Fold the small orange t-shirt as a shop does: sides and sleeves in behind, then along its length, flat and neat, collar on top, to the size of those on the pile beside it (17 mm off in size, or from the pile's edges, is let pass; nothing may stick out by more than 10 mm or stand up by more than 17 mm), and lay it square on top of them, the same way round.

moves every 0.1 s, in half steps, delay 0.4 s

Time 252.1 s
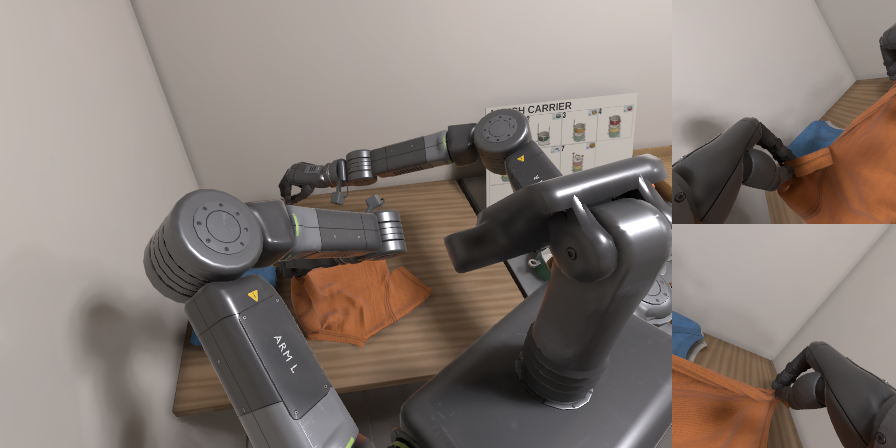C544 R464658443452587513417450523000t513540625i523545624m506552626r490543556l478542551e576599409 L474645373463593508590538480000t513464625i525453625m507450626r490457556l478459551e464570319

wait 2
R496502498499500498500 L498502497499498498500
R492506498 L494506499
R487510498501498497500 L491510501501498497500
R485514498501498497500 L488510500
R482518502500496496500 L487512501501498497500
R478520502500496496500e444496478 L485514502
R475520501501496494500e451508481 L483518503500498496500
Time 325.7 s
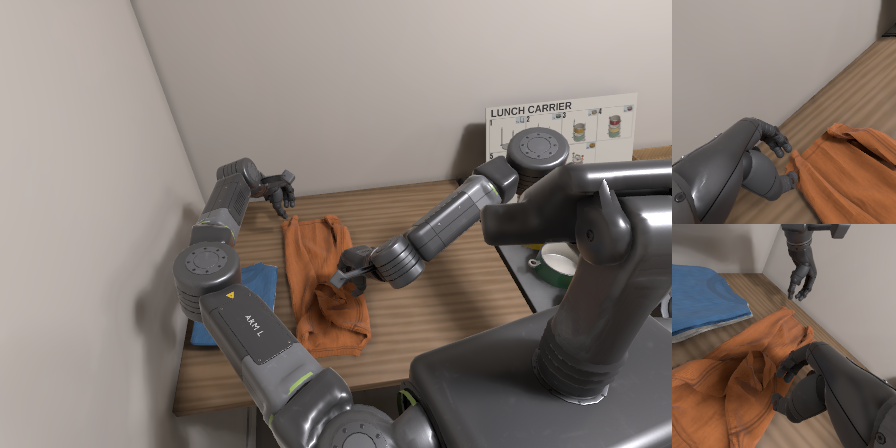C544 R502671382489599501462495592021t515530623i523566625m506566625r490540566l479539559e585601394 L461667444519598500483504401027t515474624i524432625m506432625r491460566l479461560e448613342

R490518499500518493500l500500501e469546491
R490520499501514494500l500500501e474542492
R492520498e482536494
R494522499502504499500e488540496
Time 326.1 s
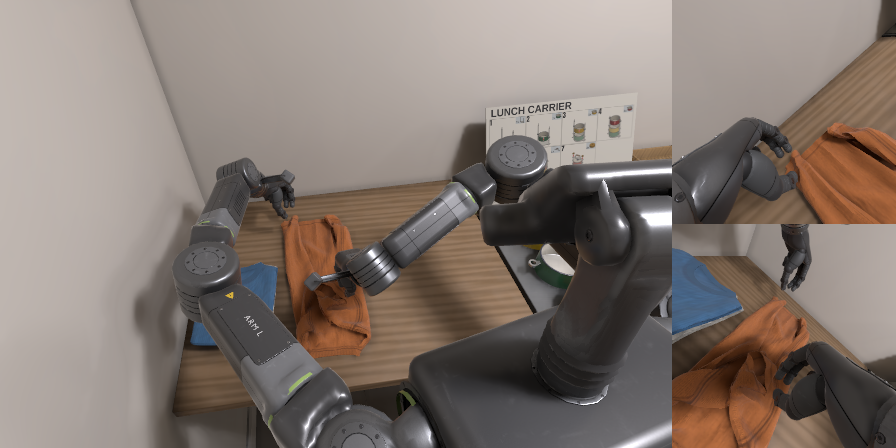C544 R500673382497600503477496597016t516533623i524564625m506564624r490540565l479539559e576602391 L461667444519598501483504401027t515474624i524432625m506432625r491460566l479461560e449613343

R496528498e497548499
R499530498e499554498
R499528498e502548499
R500520500500500500500e501534497
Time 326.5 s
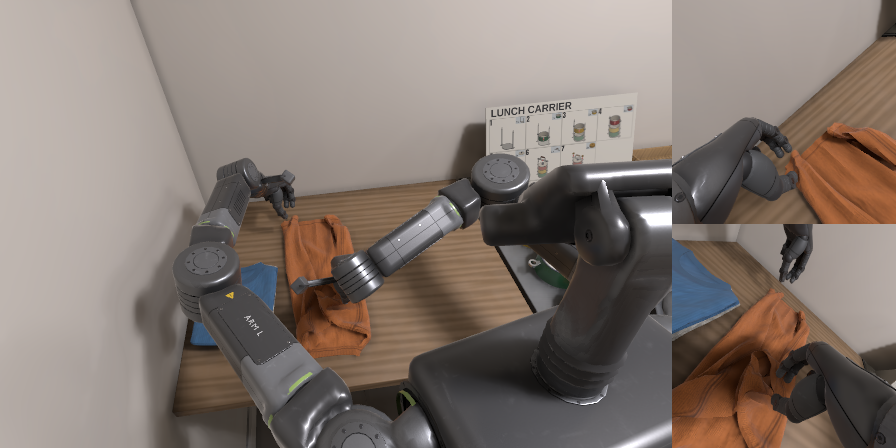C544 R498677382501600504485497599023t515528624i524566625m506566625r490540566l479539560e570610389 L461667444519598500483504401027t515474624i524432625m506432625r491460566l479461560e449614343

R502512499
hold
hold
hold
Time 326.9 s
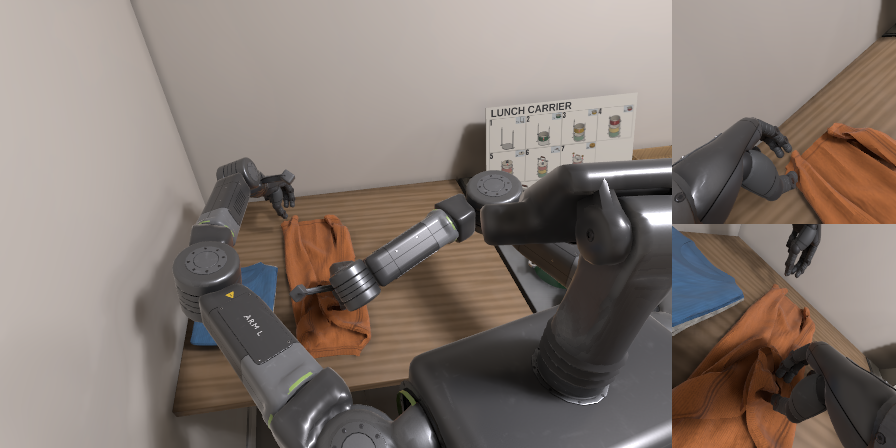C544 R497682382501600504486496599023t515528624i524566625m506566625r490540566l479539560e570619389 L461667444519598501483504401027t515474624i524432625m506432625r491460566l479461560e449613343

hold
R504498500
hold
R504498500
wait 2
Rt500504500i500496500m500496500
